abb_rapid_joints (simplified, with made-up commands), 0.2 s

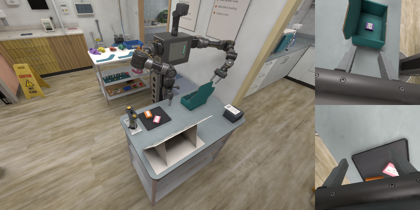R joints 104 48 -118 120 -70 -1 76, 445 -332 933, 0 0 -100, 99 -13 0, 89. L joints 88 55 -95 109 -42 22 63, 502 182 1013, 1 -74 -67, -100 -2 0, 48. Torso joints 762. Base. Camera 1120 -905 1659, -61 43 -66, 54 84 4
T_ROB_R: MoveAbsJ [104.1,48.4,-118.5,119.6,-69.8,-0.7,76.2], v10, fine, tool0;
T_ROB_R: g_MoveTo 89.1;
T_ROB_L: MoveAbsJ [88.3,54.7,-95.3,109.5,-42.5,22.3,63.2], v10, fine, tool0;
T_ROB_L: g_MoveTo 47.6;
Set_torso [761.9];
Set_base [0.0,0.0,0.0];

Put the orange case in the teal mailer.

T_ROB_R: MoveAbsJ [106.4,57.2,-121.0,118.2,-70.8,-0.3,68.5], v300, fine, tool0;
T_ROB_L: MoveAbsJ [88.4,54.7,-95.3,109.5,-42.6,22.3,63.3], v10, fine, tool0;
Set_torso [760.8];
